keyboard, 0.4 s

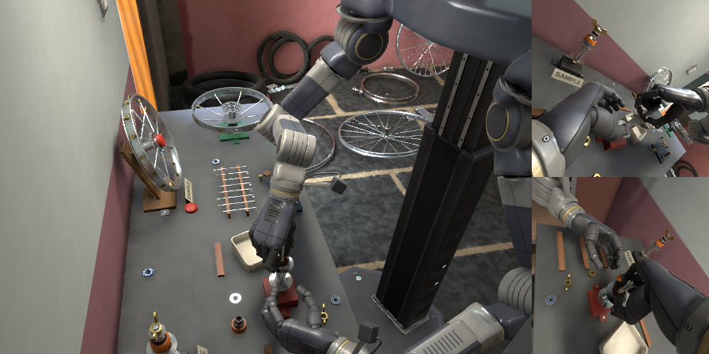R 30 675 534, 7 100 -4, -50 0 -87, 11, tips 17 29 106, 18 65 108, 6 43 71, -10 40 63, -21 39 57. L 43 683 462, -17 12 98, 98 0 18, 34, tips 15 -23 124, 21 -71 126, 4 -71 126, -13 -72 122, -28 -74 110. Base. Camera 1617, 0 64 77, 100 0 0

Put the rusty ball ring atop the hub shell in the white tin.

R> r3 x11 ring 0 0 -1 little -1 0 -1
